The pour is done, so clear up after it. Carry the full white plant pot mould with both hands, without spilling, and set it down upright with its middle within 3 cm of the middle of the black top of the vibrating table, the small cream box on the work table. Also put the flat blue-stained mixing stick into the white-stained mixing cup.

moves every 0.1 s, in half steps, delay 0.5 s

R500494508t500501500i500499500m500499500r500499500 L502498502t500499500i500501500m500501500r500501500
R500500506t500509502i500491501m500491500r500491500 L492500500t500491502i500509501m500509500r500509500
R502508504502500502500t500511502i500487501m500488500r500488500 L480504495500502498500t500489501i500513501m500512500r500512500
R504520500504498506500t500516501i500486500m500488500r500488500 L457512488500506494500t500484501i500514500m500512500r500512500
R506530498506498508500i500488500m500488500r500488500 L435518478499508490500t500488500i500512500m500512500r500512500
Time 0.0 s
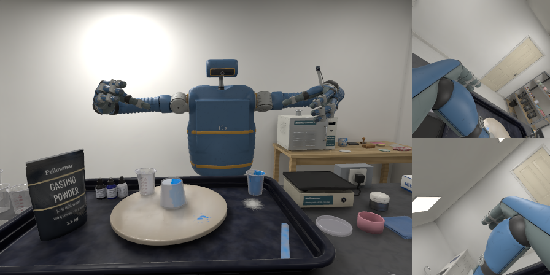C511 R428503477593515467475459412154t526483696i537667699m507668700r478668694e343517630 L599512487407530478474491596154t526517696i537333699m507332700r478331694e710507627

R508544494507498510500t500509499i500488500m500488500r500488500 L411526471499510486500t500488500i500512500m500512500r500512500
R512554493509500513500t500510500i500487500m500488500r500488500 L394532464499512484500t500488500i500513500m500512500r500512500
R514560493511502517500t500512500i500488500m500488500r500488500 L382536461501512482500t500488500i500512500m500512500r500512500
R514562493513504519500t500512500i500495500m500489500r500489500 L376538459501512482500t500490500i500505500m500511500r500511500
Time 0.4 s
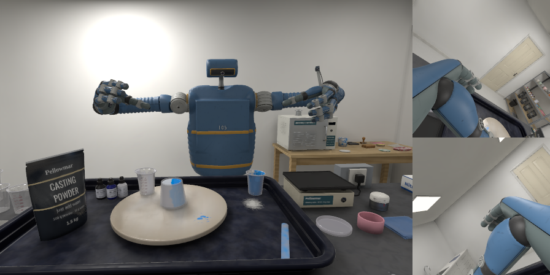C511 R428504476593516467476459412138t527493698i537655700m507658700r478658694e343517630 L598513487407530479475491596137t527507698i537345700m507343700r478342694e710507626

R514560493515504519500t500503500i500496500m500495500r500495500 L374540459499512480500t500497500i500504500m500505500r500505500
R516562493515506521500t500503500i500498500m500496500r500497500e503460478 L374538459499512480500t500498500i500502500m500504500r500503500e432458364
R518562493517508521500t500501500m500499500e505452476 L376538457499512480500i500503500m500501500
R520562495519508521500t500508500i500496500m500497500e510434468 L376538457499512482500t500492500i500505500m500503500
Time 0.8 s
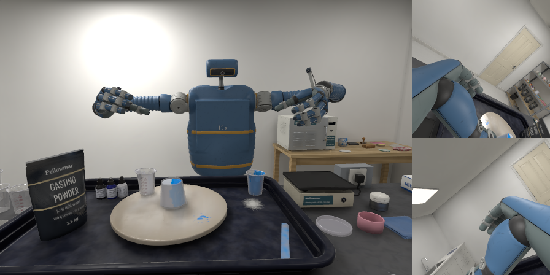C511 R430512474592523469479462410107t527507698i537638700m507642700r478643694e343513628 L583518482408537485481493598105t527491698i537362700m507358700r478357694e707501614

R518560495519510521500t500502500i500498500m500499500 L376538457499512482500t500498500i500501500m500501500
R518558495521510523500i500501500 L376538457497512482500t500501500i500498500
R520560495521512523500 L374538457497512482500i500497500
R520560493523512523500 L374538457497510482500e384478385
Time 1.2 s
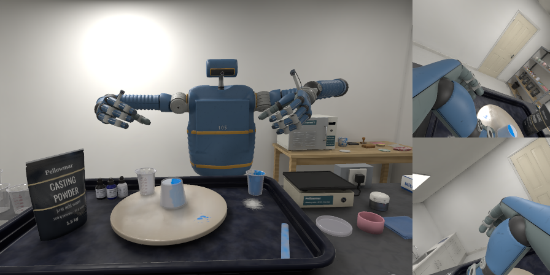C511 R432524472588535469481467408093t527515698i537633700m507634700r478635694e343509625 L562526475412547493489494599092t527484698i537367700m507366700r478365694e698492593

R522562493523512523500t500499500 L374538457497510482500e380484391
R523564491525510521500 L376540459497510482500e374490397
R525562491525510521500 L376546459497510482500e371496405
R525564491527510522500 L378550461497510482500e367504410
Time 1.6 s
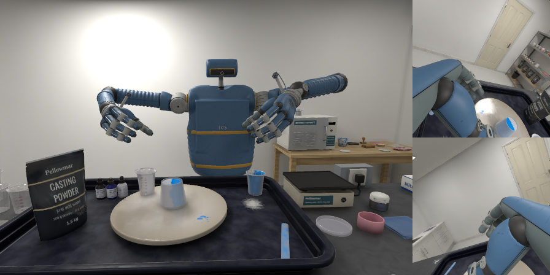C511 R435536470582548469479476405088t527518698i537632700m507633700r478634694e344498621 L541533469417556501497495600088t527482698i537368700m507368700r478366694e684486573

R527564491527510520500 L382560465497510482500
R527562491529510520500 L388568470497510482500
R527562491525508517500 L395578474497510484500
R527562491521506515500 L403590481497508486500
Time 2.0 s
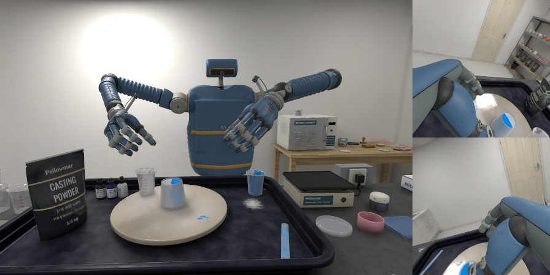C511 R438548468574560471474486404089t527517698i537633700m507633700r478634694e351478613 L520541462424565507505495600090t527483698i537367700m507368700r478366694e665482556

R524560493515504511500 L417592487
R522554497 L432590494496500496500
R518542499 L454576499
R514530503 L472558502
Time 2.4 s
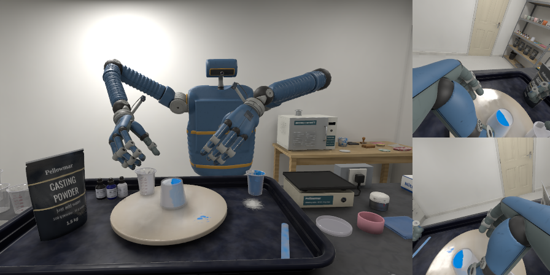C511 R441560466567571478470499405089t527517698i537633700m507633700r478634694e364459599 L501552457433573513513493599090t527483698i537367700m507368700r478366694e645483543

R510516503 L486536505
hold
hold
hold
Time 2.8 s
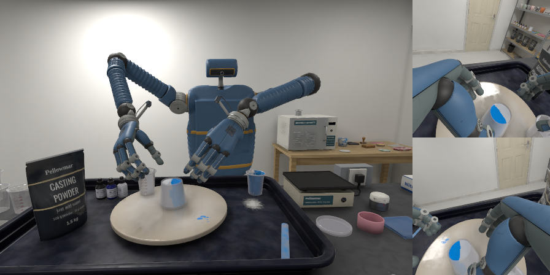C511 R445571465563576484468506405089t527517698i537633700m507633700r478634694e375451587 L487568455437576516516493598090t527483698i537367700m507368700r478366694e628489536

hold
hold
hold
R504494504 L504496506
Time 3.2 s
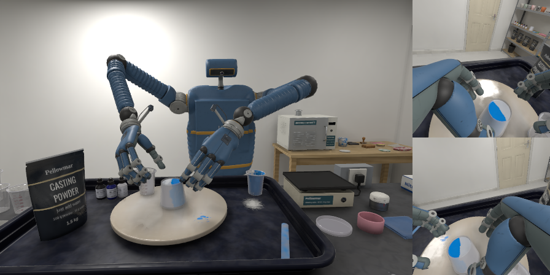C511 R446574465562577484468506405089t527517698i537633700m507633700r478634694e375454584 L484574455437576515515494599090t527483698i537367700m507368700r478366694e624492534

L504494506
R504492504
R504494504
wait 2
R508506496 L496508504
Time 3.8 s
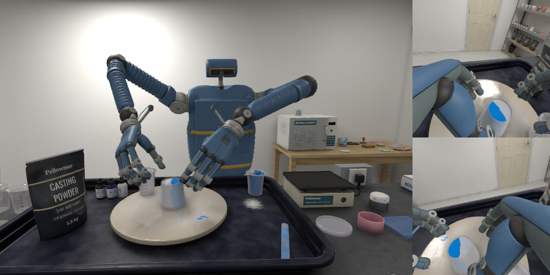C511 R446574465562576484468506405089t527517698i537633700m507633700r478634694e375454584 L484574455437576514515494599090t527483698i537367700m507368700r478366694e623492534

R517516491 L488518501
R531534482 L474538499
R539550476500502500500r500497500 L464550496t500499500r500503500
R546556475t500504500i500497500m500499500 L458556500t500496500i500502500m500501500
R545556479t500503500m500497500r500497500 L460556504498498500500i500503500m500503500r500503500
